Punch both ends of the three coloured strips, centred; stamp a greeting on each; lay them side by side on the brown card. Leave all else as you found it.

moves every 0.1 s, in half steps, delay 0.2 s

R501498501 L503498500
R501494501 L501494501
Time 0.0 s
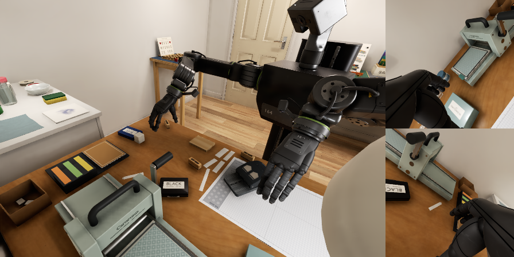C532 R478592404500600500425500434081t513490603i518589604m503590605r489590602l476588586e502552496 L549576321500600500575500566081t513510603i518411604m503411605r489410602l476412586e638523310

R501482501e499484499 L501482501e497484500
R503466500e499466499 L501466501e497466500
R503446500e499450499 L503448500e500450500
R503434500e500444497 L503436500e500444500
R503432500e500442497 L503434500e500444500
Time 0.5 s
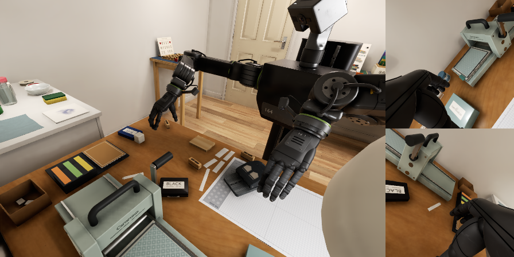C532 R478590404500600500425500434081t513490603i518589604m503590605r489590602l476588586e502549496 L549573321500600500575500566081t513510603i518411604m503411605r489410602l476412586e638521311

R501440501e499444499 L503440500e500446500
R501446501e499446499 L501446501e499448499
R501446501e499446499 L501446501e497446500
R503444500e499446499 L501444501e497446500
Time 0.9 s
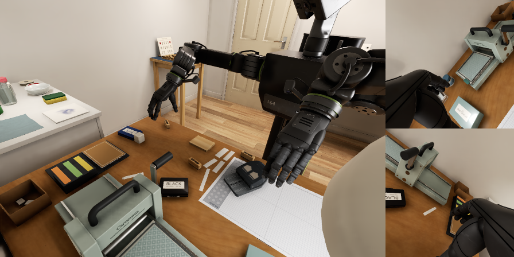C532 R478579404500600500425500434081t513490603i518589604m503590605r489590602l476588586e502540496 L549563321500600500575500566081t513510603i518411604m503411605r489410602l476412586e638512311

R503448500e499448499 L503448500e499448499
R503460500e499452499 L503460500e497452497
Re498468496
hold
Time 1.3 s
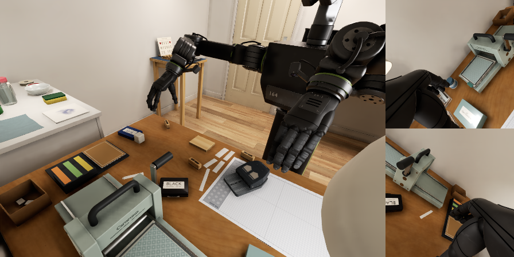C532 R478570404500600500425500434081t513490603i518589604m503590605r489590602l476588586e502531496 L549554321500600500575500566081t513510603i518411604m503411605r489410602l476412586e638503311

hold
R501496501
hold
hold
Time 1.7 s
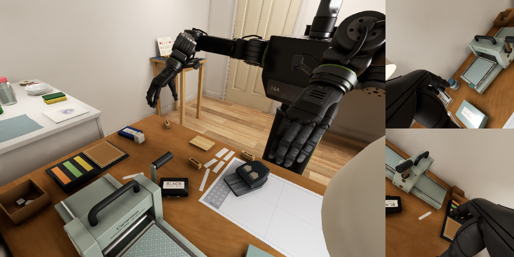C532 R478568404500600500425500434081t513490603i518589604m503590605r489590602l476588586e502527496 L549551321500600500575500566081t513510603i518411604m503411605r489410602l476412586e638499310

hold
R503498500
R507500495496502496500
R515502489491502489500
R527502479483504480500
R538500470476508470500e497516500
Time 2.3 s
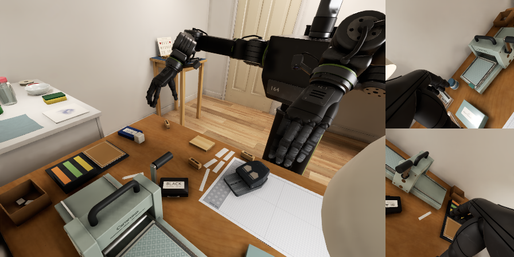C532 R479568404501600499424500434081t513490603i518589604m503590605r489590602l476588586e502527496 L549551321500600500575500566081t513510603i518411604m503411605r489410602l476412586e638499310

R549498461467512459500e497522497
R558494453460516448500e499522499
R564486447454520437500e501524501 Le497500500
R568474443449526425500e503528503
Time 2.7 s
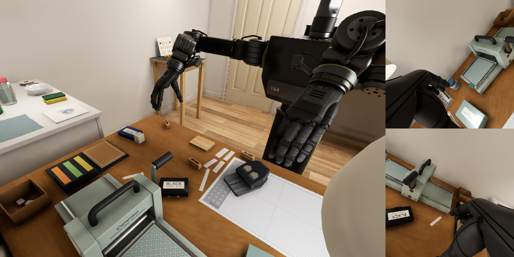C532 R484568399516598487422504437081t513490603i518589604m503590605r489590602l476588586e502529496 L549551321500600500575500566081t513510603i518411604m503411605r489410602l476412586e638499310

R568458443444532412500e506536505
R561442444440536400500e506536505
R550424451439542388500e509538511
R529410459438546377500e511536512
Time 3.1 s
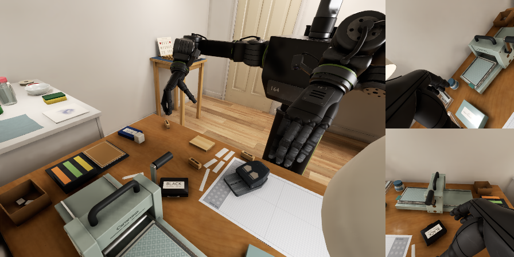C532 R496564389548577458419520445081t513490603i518589604m503590605r489590602l476588586e502533496 L549551321500600500575500566081t513510603i518411604m503411605r489410602l476412586e638499310

R506398470439550364500e514540518
R475392486439552356500e516540518
R445394504440554346500e521540524
R413404524439554340500e523532526
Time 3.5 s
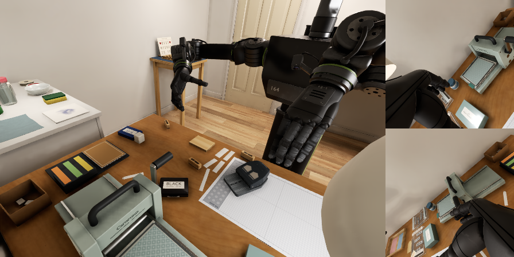C532 R503548380565515425432555452081t513490603i518589604m503590605r489590602l476588586e504539498 L549551321500600500575500566081t513510603i518411604m503411605r489410602l476412586e638499310

R386422546436556335500e526530528
R363444565435556333500
R350474586432556331500
R347504604429556334500
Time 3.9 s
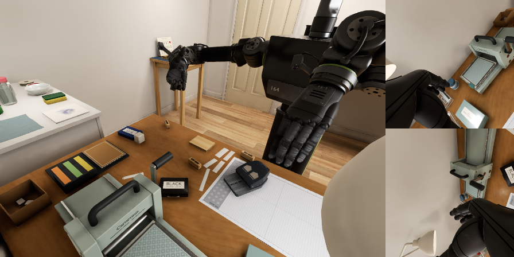C532 R489529382517444419480579442081t513490603i518589604m503590605r489590602l476588586e507545502 L549551321500600500575500566081t513510603i518411604m503411605r489410602l476412586e638499310

R352536620426558337500e532512534
R365562632424562343500
R385584639421566351500
R411600641422568360500e529494531
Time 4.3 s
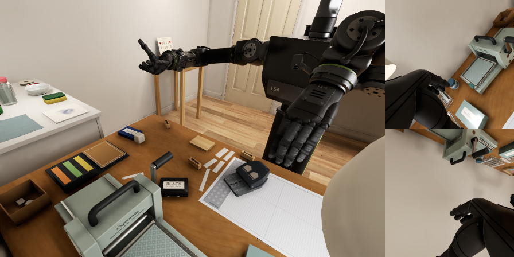C532 R460528399433443452522546414081t513490603i518589604m503590605r489590602l476588586e513548508 L549551321500600500575500566081t513510603i518411604m503411605r489410602l476412586e638499310

R438612638424572369500e527490530
R463614634426576379500e524484527
R487612631426580385500e524486524
R508606628426582391500e527492524
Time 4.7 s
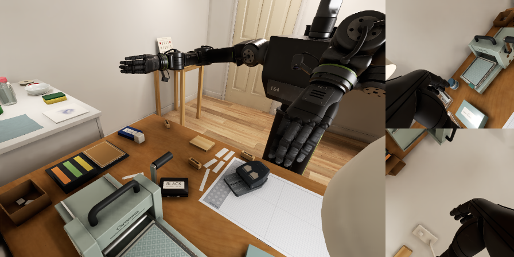C532 R442545423400507498501490401081t513490603i518589604m503590605r489590602l476588586e518548514 L549551321500600500575500566081t513510603i518411604m503411605r489410602l476412586e638499310

R528596625425584395500e533498527
R542580618426582403500e541502532
R551560608429576412500e545510530
R555540595435568426500e548512530
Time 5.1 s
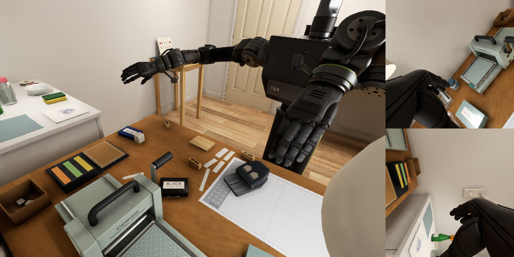C532 R443568448439576521437469429081t513490603i518589604m503590605r489590602l476588586e525547520 L549551321500600500575500566081t513510603i518411604m503411605r489410602l476412586e638499310

R554522581441558437500e548512527
R549510568448550448500e547514523 L503498500
R545502557455540457500e542510519
R539496546464532465500e535506515
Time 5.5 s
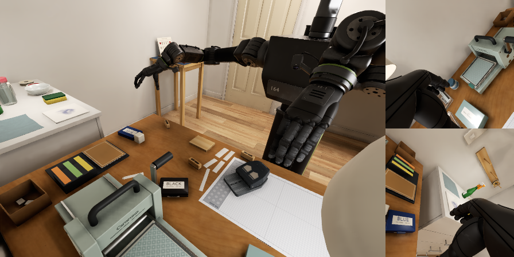C532 R451576462479598505408482466081t513490603i518589604m503590605r489590602l476588586e531549524 L549551321500600500575500566081t513510603i518411604m503411605r489410602l476412586e638499310

R532494534473524473500e526502513
R522494523481516483500e517500508
hold
R509496505496504496500
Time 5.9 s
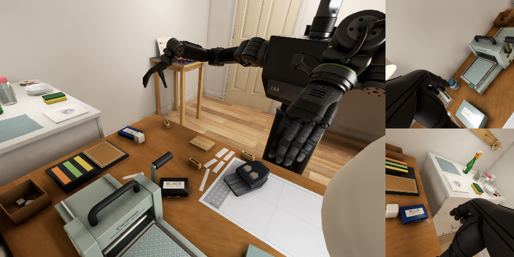C532 R459576469500599484401498488081t513490603i518589604m503590605r489590602l476588586e538551527 L549551321500600500575500566081t513510603i518411604m503411605r489410602l476412586e638499310

hold
R503498500
hold
hold
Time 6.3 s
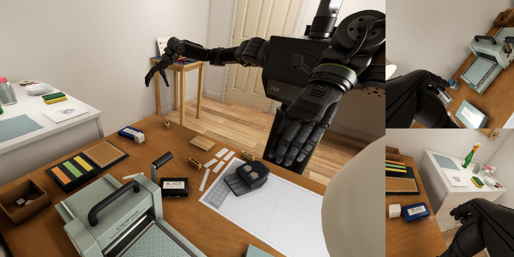C532 R460575471503598479400502492081t513490603i518589604m503590605r489590602l476588586e540551527 L548551321500600500575500566081t513510603i518411604m503411605r489410602l476412586e638499310

R503498500
hold
R506496500
hold
R506496500
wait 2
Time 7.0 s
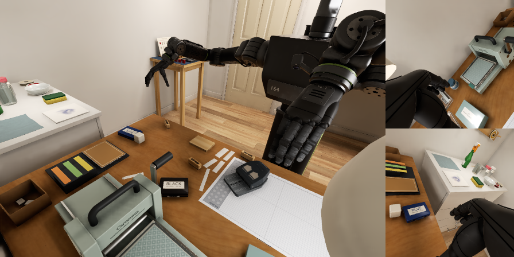C532 R460575471503598479400502492081t513490603i518589604m503590605r489590602l476588586e540551527 L549551321500600500575500566081t513510603i518411604m503411605r489410602l476412586e638499310

L507514501497518503500
L510530501497538506500
L514550502495564509500
L518564500494580513500
L520572502494592516500e570572482
